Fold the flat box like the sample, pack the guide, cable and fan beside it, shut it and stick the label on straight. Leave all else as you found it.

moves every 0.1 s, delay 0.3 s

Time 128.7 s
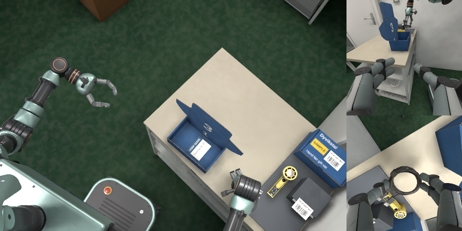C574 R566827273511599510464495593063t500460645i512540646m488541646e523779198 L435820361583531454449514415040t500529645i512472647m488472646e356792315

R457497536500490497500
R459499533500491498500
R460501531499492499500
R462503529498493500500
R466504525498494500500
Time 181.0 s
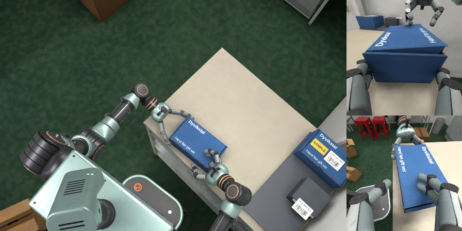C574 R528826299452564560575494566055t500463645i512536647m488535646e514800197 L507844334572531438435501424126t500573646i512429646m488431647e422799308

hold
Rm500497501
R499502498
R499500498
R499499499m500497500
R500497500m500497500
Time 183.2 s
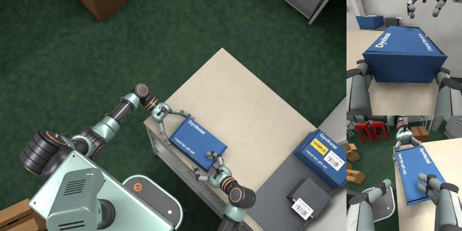C574 R530820296452565559578500563056t500463645i512536647m488536647e520798193 L507844334572531438435501424126t500573646i512429646m488431647e422799308

L500499500 B499501499
L502499501 B497502498
L503499502500499500500t500484505i500506502 B496504496
L503499503 B495505495
L504499504500499500500 B493507494
L506499504500498500500 B492507493
L506499505 B491508492
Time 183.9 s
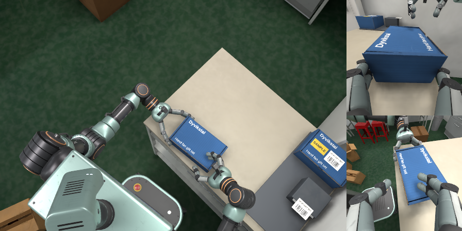C574 R529820295452565559578500563056t500463645i512536647m488536647e518798192 L508844334572531438435501424126t500573646i512429646m488431647e422798309

L506499505500498500500 B491509492
L508500506500498501500 B489511491
L508499506500498501500 B489511490
L508499507500498500500 B488511490
L508500507500497500500 B488511490
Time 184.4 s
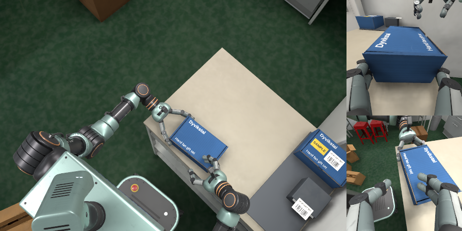C574 R525820292454565561580500560056t500463645i512536647m488536647e511798189 L508844334572531438435501424126t500573646i512429646m488431647e421797310

L509499507 B488512489
L508499507500498500500 B488512489
L508499507500498500500 B488511489
L508499507500497500500 B488511490
L508499506 B489511490
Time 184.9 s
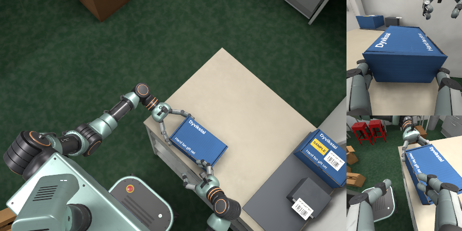C574 R518820288456565562582500557056t500463645i512536647m488536647e501798186 L508844334572532438435500424126t500573646i512429646m488431647e419796313

L507499506500498500500 B490510491
L507500506500498500500 B491509491
L507499505500498500500 B491508492
L505499504 B492507493
L505499503500499500500 B493507494
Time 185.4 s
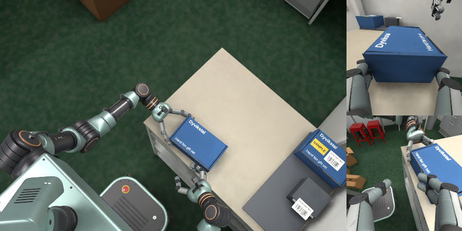C574 R512820284458565564584500554056t500463645i512536647m488536647e491798183 L508844334572531438435501424126t500573646i512429646m488431647e417794316

L504499502500499500500 B495506495
L502499502 B496504496
L501500501500499500500 B497502498
hold
L500499499
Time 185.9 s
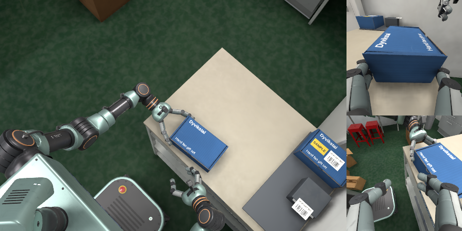C574 R508820281460565565585500552056t500463645i512536647m488536647e484798181 L508844334572531438435501424126t500573646i512429646m488431647e416792318

hold
hold
hold
R503499498500501499500t500501500i500499500m500499500 L500499499
R523497489498505494500t500509500i500491500m500491500 L503499497
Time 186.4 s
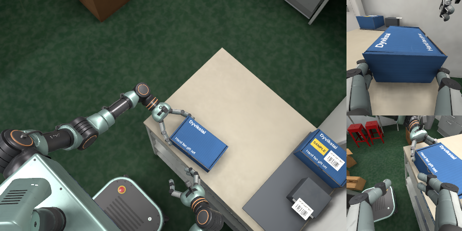C574 R507820281460565565585500552056t500463645i512536647m488536647e483798180 L508844334572531438435501424126t500573646i512429646m488431647e416792318

R545495480495510488500t500512500i500488500m500488500 L508499495500499500500
R557494475494512485500t500512500i500488500m500488500 L511499493
R558495474494512484500t500508500i500492500m500492500 L511499493500499500500
R557496475495511483500t500506499i500495499m500495499 L510499493500498500500
R556496476495510482500t500503500i500497500m500497500 L510499494
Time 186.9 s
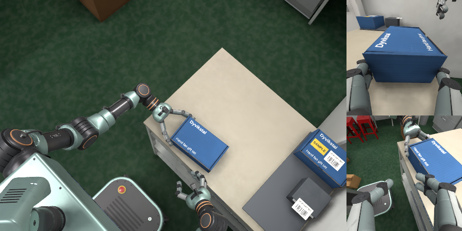C574 R517820277471570565589494546042t500470646i512530647m488529647e492793173 L509844333573531439435501424126t500573646i512429646m488431647e417792317

R557497476495509481500t500505499i500496499m500496499 L509499494500499500500
R558498475495508480500t500512496i500490497m500490497 L510499495500499500500
R557499475496507480500t500501500i500499500m500498500 L510499494500498500500
R558499475496506479500t500507498i500495499m500494499 L510499494
R558500475496504479500t500495503i500502502m500503502 L509499494500499500500
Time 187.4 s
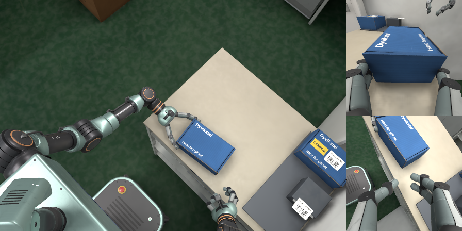C574 R549818264506580560591470530024t500480645i512521646m488520646e513773156 L515844330574531440437501422126t500573646i512429646m488431647e420791315

R558501475496503479500t500496502 L510499494500499500500
R555502476497502480500m500503501 L510499494500498500500
R552502477497501480500 L509499495
R550502478496500481500 L509499494500499500500
R548503479496499482500 L509499494500499500500
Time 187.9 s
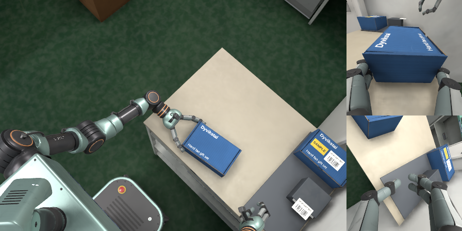C574 R581819250540575552577441526017t500483645i512517646m488517646e521759151 L521844327575531442439501421126t500573646i512429646m488431647e423790314

R545504481497499483500 L510499494500498500500
R541504482497499483500 L509499495
R524502489498499489500 L505499496
R508500496
hold
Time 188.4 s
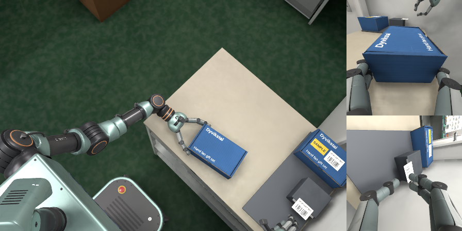C574 R608820239562561548553421531020t500481646i512518647m488518647e520763153 L527844324577531444441501419126t500573646i512429646m488431647e427789312

hold
hold
hold
R498498500 L498499500
R497497500
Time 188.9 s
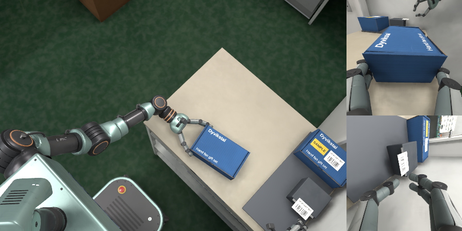C574 R615821236568556548545417533020t500481646i512518647m488518647e519766155 L528844323577531445442501419126t500573646i512429646m488431647e428788312

L498498500
hold
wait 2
R503514502500501500500
R507529504
R509530507
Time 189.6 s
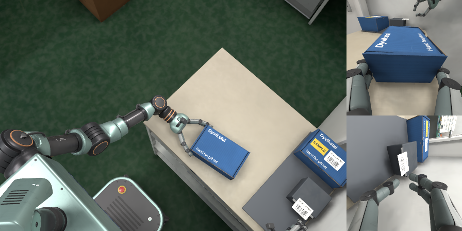C574 R615821236568556548545417533020t500481646i512518647m488518647e519766155 L528844323577531445442501419126t500573646i512429646m488431647e427789312

R510517508501500500500
R510508509
R510503509
R510500508
R510498507
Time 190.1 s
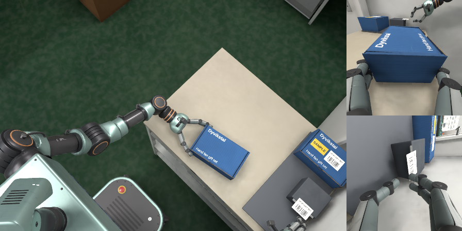C574 R619831239568556548546417532020t500481646i512518647m488518647e517778166 L528844323577531445442501419126t500573646i512429646m488431647e427789312

R510498508
R509498507
R505499504
hold
R498498500
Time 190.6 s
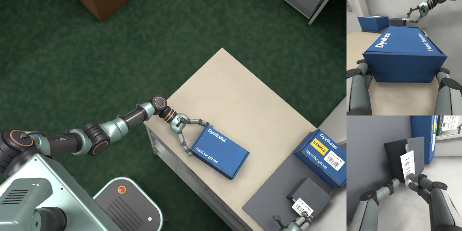C574 R625833243568556548546417532020t500481646i512518647m488518647e519781174 L528844323577531445442501419126t500573646i512429646m488431647e427789312

hold
Rt500504500i500496500m500496500 L498499500
Rt500505500i500495500m500495500
R499497500t500505500i500495500m500495500
R499496500t500505500i500495500m500495500
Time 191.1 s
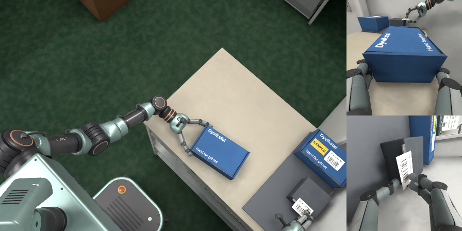C574 R627833244568556548546417532020t500481646i512518647m488518647e520782177 L528844323577531445442501419126t500573646i512429646m488431647e427789312

R498495500t500505500i500495500m500495500
R498496499t500505500i500495500m500495500
R498496499t500505500i500494500m500495500
Rt500505500i500495500m500495500
Rt500504498i500497498m500496498
